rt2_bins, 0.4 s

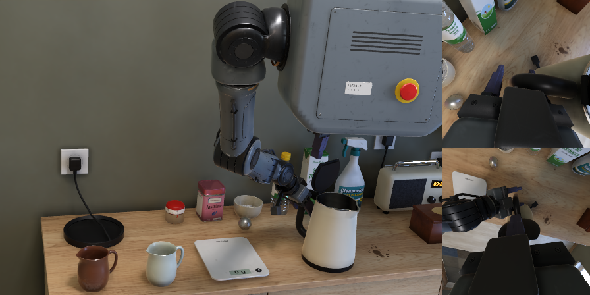R 513 -95 1108, 13 9 -99, 58 -81 0, 0. L 541 -89 918, 40 -56 -73, -82 -58 0, 51. Camera -1203 460 1761, 93 -15 -35, -12 -99 8

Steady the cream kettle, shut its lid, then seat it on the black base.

0 128 128 128 128 128 128 254 128 128 128 128 128 129 255
